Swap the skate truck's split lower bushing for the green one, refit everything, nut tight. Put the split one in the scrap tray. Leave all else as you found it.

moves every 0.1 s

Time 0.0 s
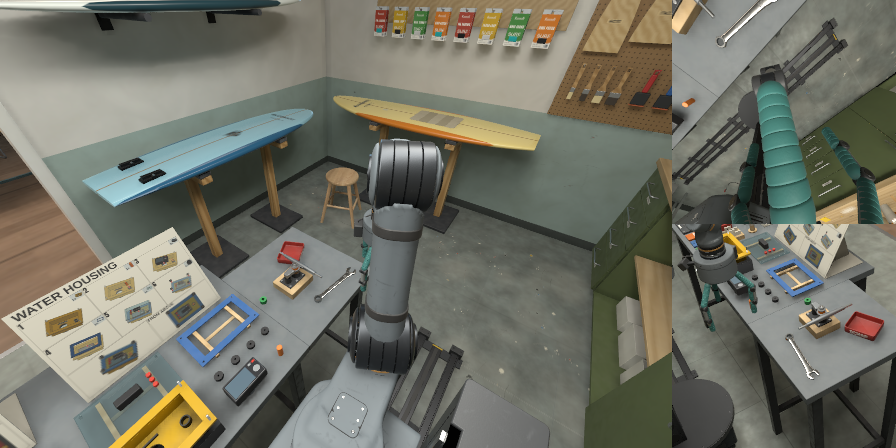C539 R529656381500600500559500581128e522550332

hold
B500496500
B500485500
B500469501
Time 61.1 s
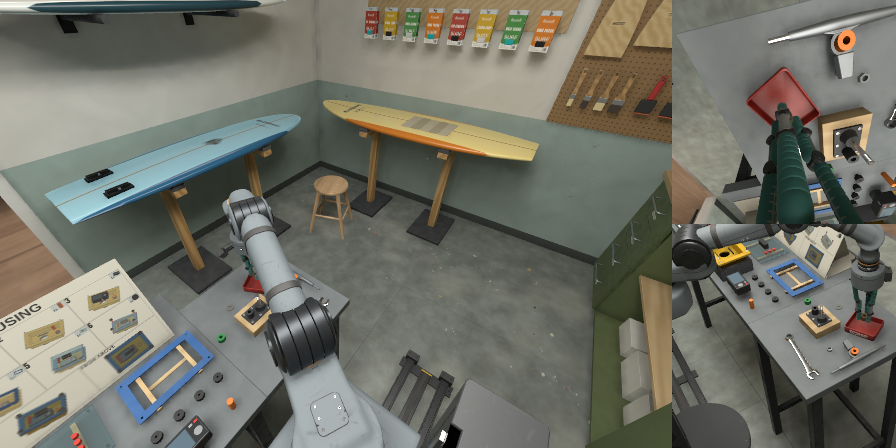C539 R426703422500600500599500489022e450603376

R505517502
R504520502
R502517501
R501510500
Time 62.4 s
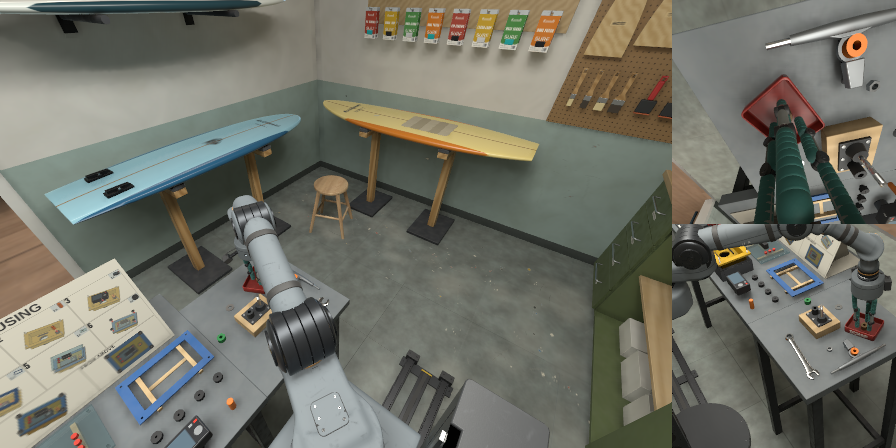C540 R427709423500600500599500489034e451606377

R500471500
R499458499
R498454491
R495457482
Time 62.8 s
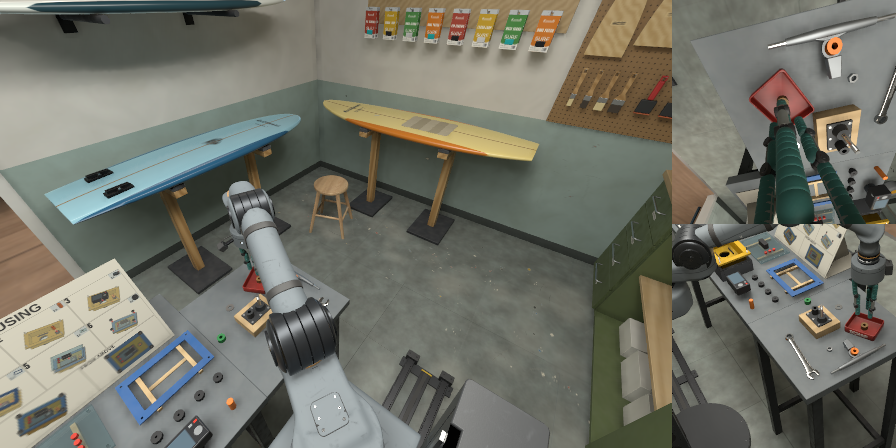C540 R427693422500600501599500489034e452595373

R490467469
R486478458
R485489451
R485495449
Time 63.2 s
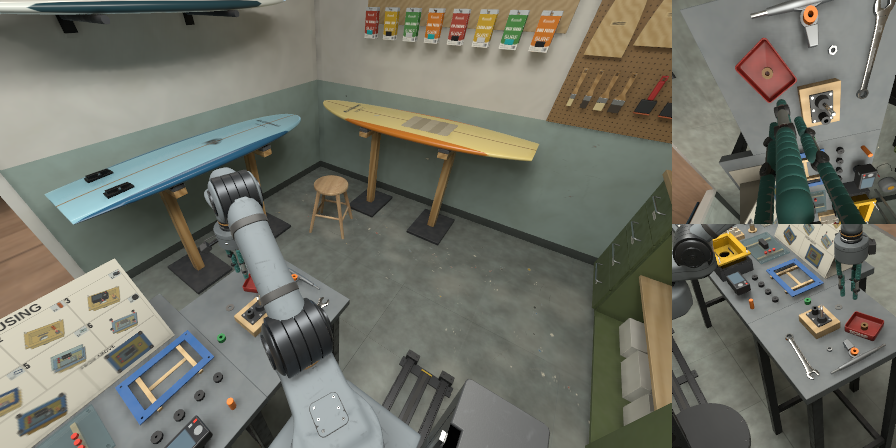C539 R422683405500600501599501489034e449578362

R484499449e491480474
R484500449
R485500449
R484500449
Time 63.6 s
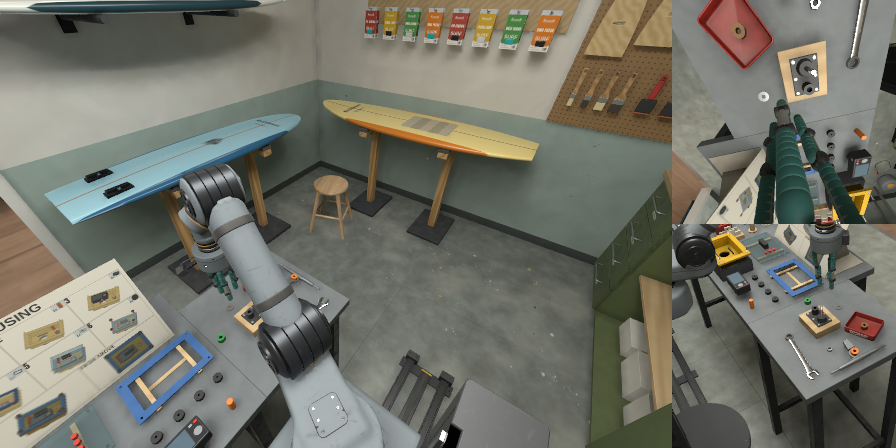C540 R415682383500600501599500489034e445569350

R485502451
R487507457
R491518470
R494529483
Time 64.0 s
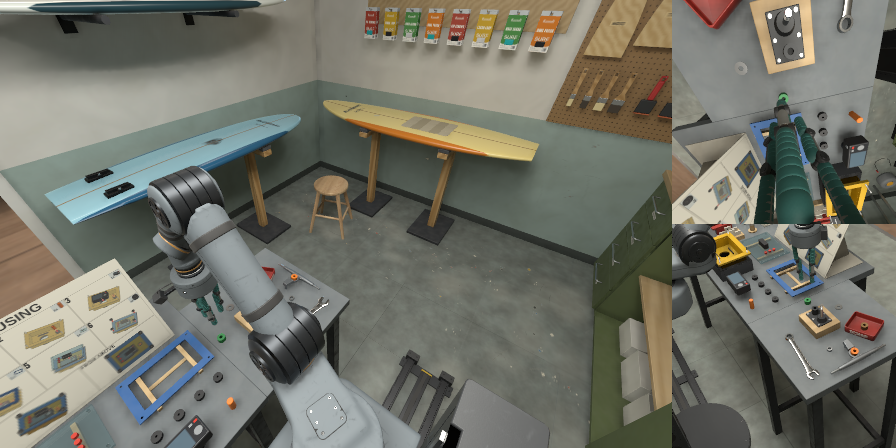C539 R409686365500600501599500489034e439567341

R498537493
R499539498
R500531500
R500520500
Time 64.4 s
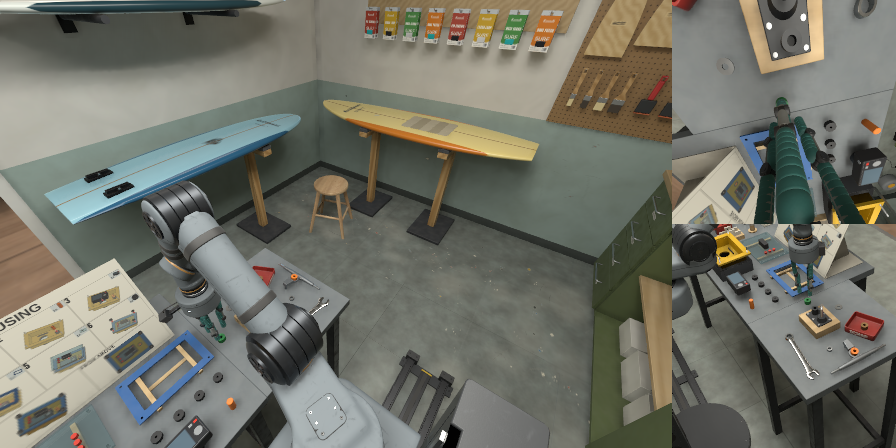C540 R409701363500600500599500489034e432576345

R500510500
hold
hold
hold
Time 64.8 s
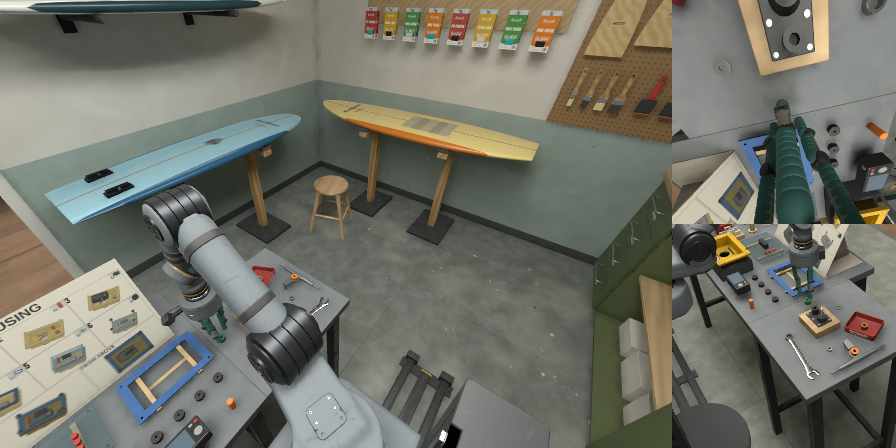C539 R408704363500600500599500489034e431578346

R501504501500500500503
R501510502
R500516502
R500519501
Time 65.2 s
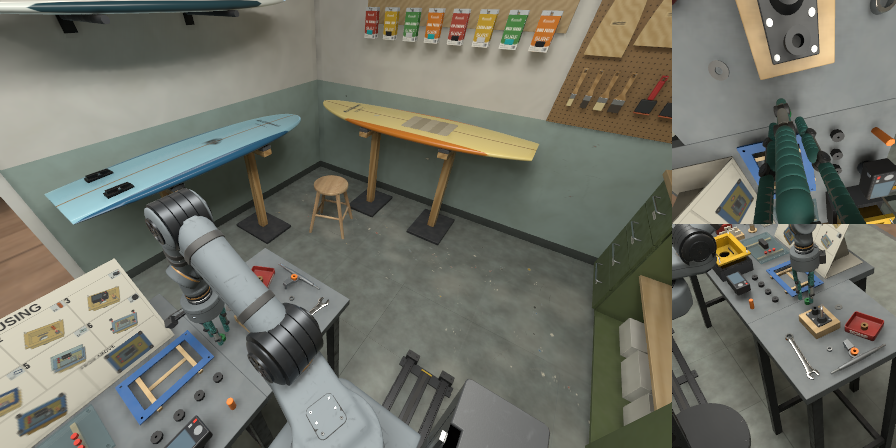C540 R409709364500600500599500489037e429581347

R500515501
R500509501
hold
hold
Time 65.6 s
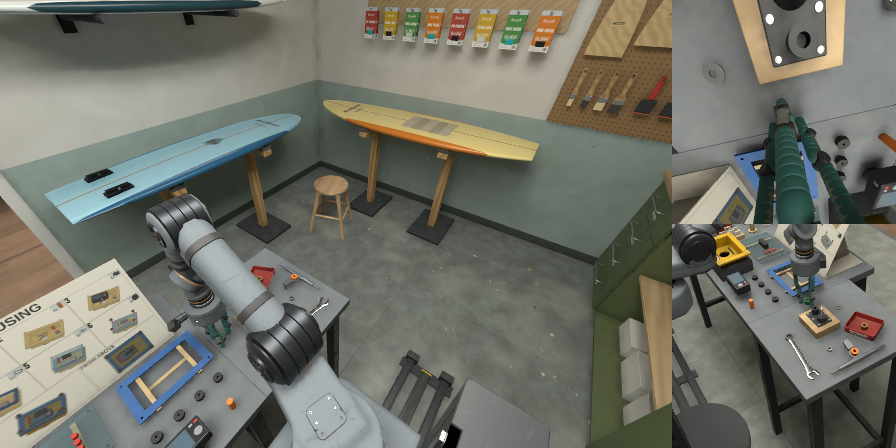C539 R409712364500600500599500489037e428585349

hold
hold
R500500500500500500475
hold
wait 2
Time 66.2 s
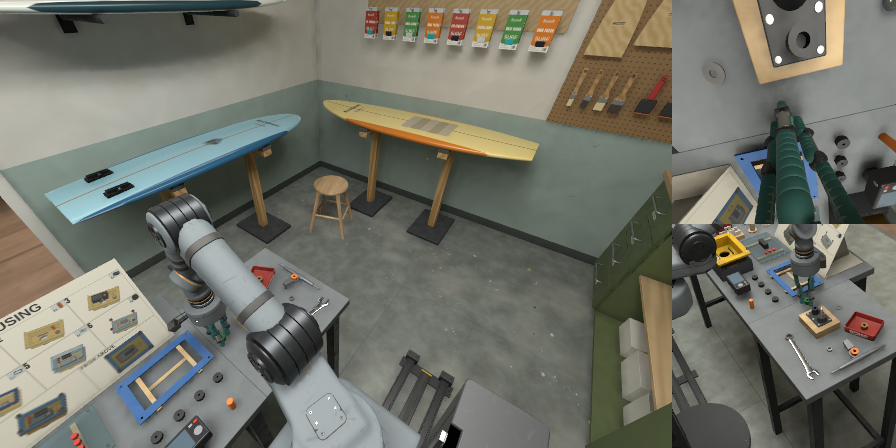C539 R409712364500600500599500489025e428585349

hold
hold
hold
hold
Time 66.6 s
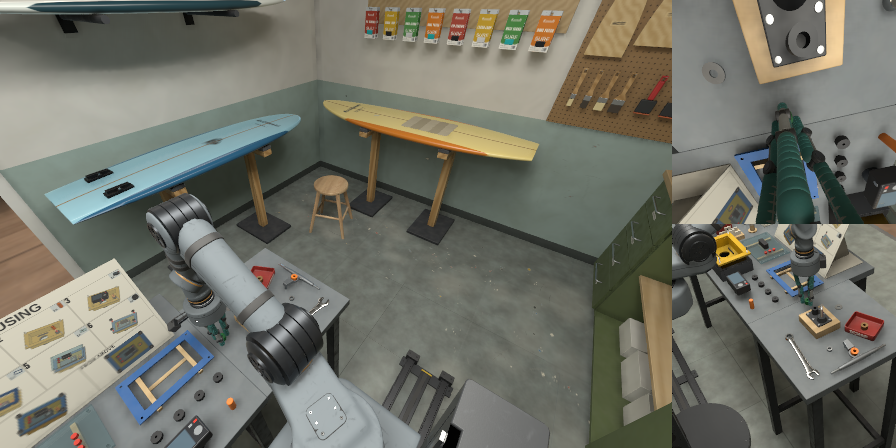C539 R409712364500600500599500489023e428585349

R500497499
R500491499
R500480500
R500468500
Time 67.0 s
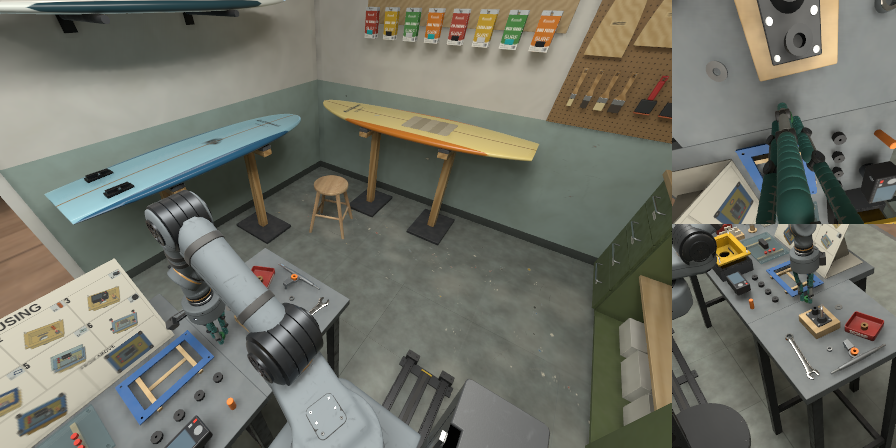C540 R409708364500600500599500489022e429581347

R503460502
R507457506
R515461513
R525469521
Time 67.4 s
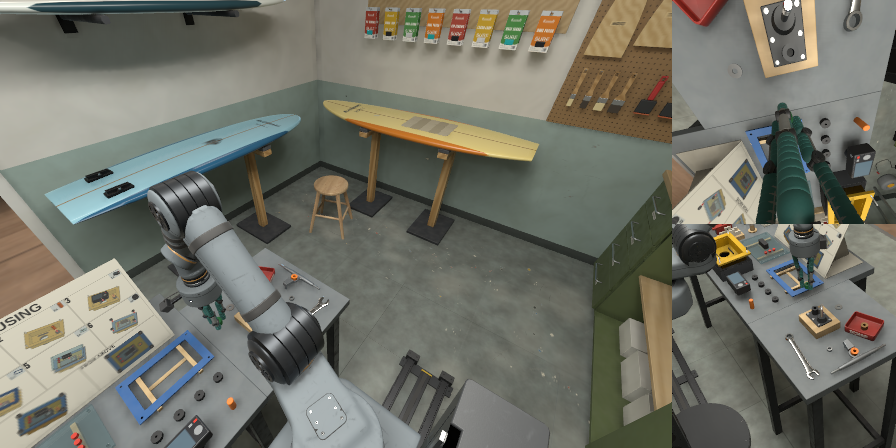C539 R412690367499600501599501490022e439569344

R532479528
R536486531
R536490531
R535492531
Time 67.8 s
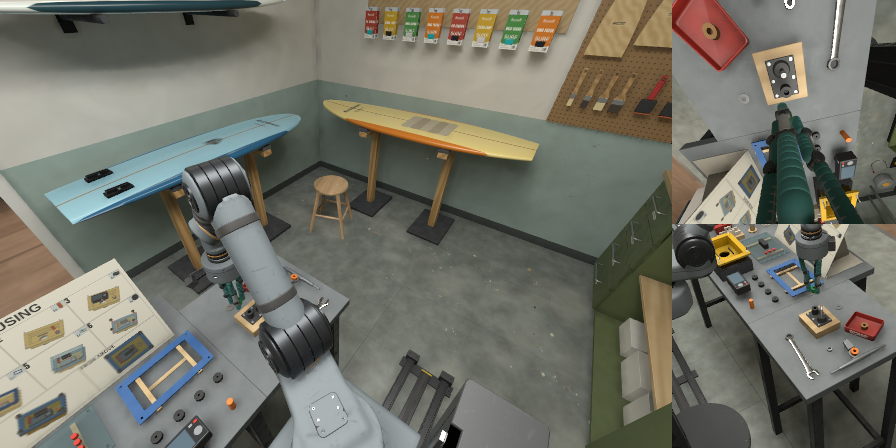C540 R426683379500600500599500489022e452565349

R529496526
R521502518
R512508511
R505512505
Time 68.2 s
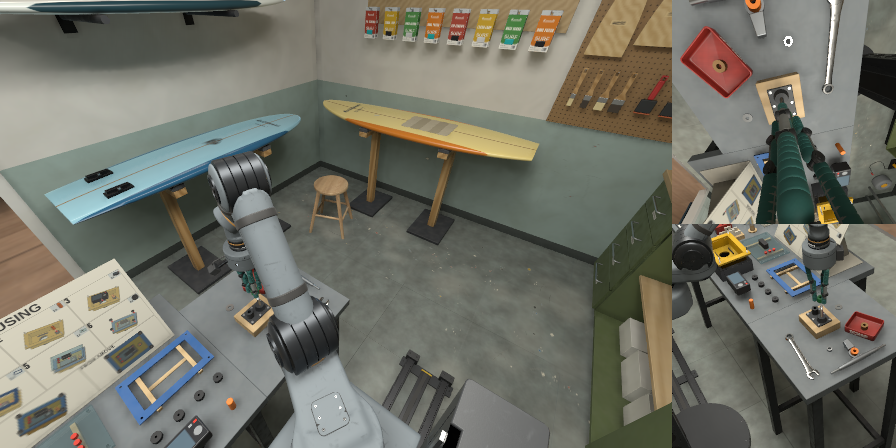C540 R436684388500600500599500489022e458566354

R501511501
hold
hold
hold
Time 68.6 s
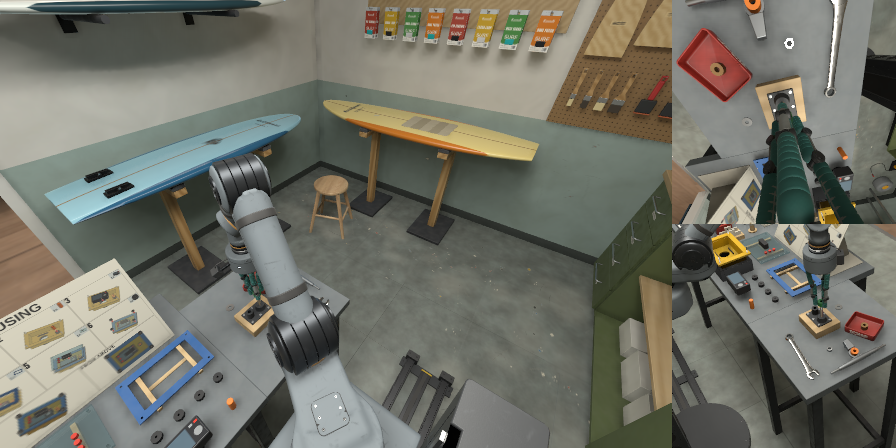C539 R436686388500600500599500489022e457567356

R499503499
R499505500
R499506500
R500505500
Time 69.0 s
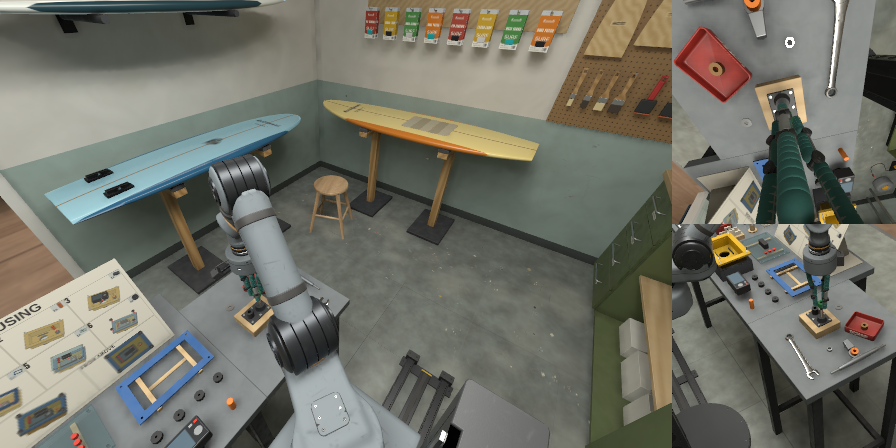C539 R436688388500600500599500489022e457568356

hold
hold
hold
R500506500
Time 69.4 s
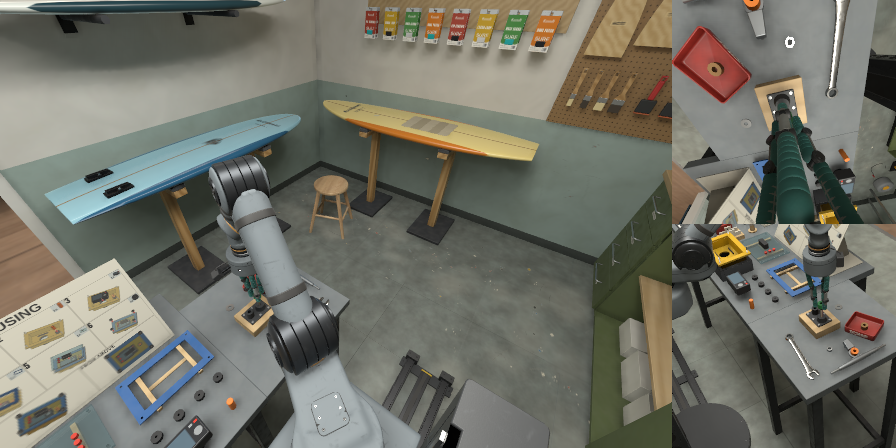C539 R436689388500600500599500489022e456569357

R500514500
R500520501
R500523501
R500518500
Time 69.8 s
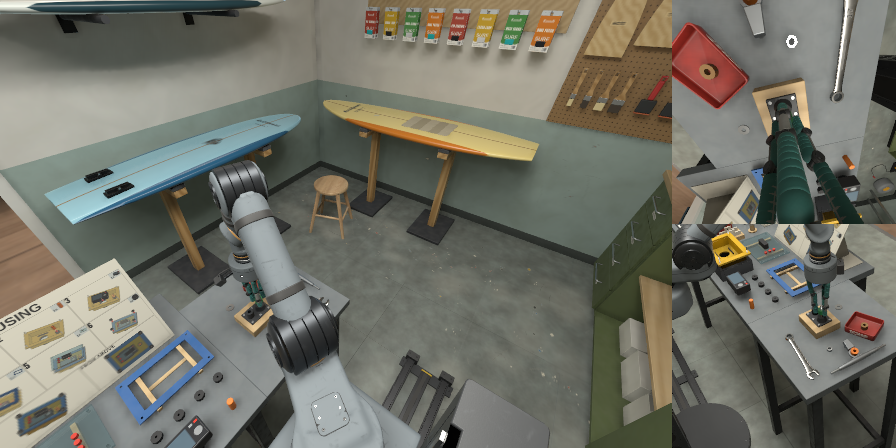C539 R436697388500600500599500489022e454574360

R500511500
hold
R500501500
hold
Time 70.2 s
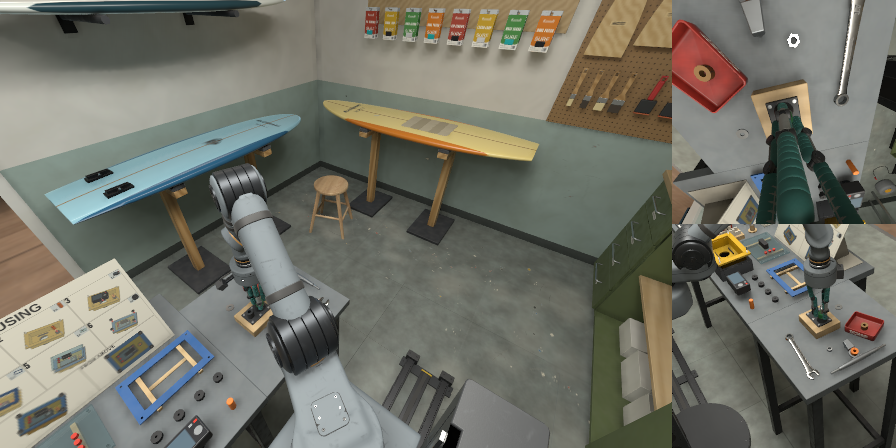C539 R436699388500600500599500489022e453575362

hold
R500500500500500500540
R500499500500500500540
R500498500500500500540
R500497500500500500540
R500491500500500500540
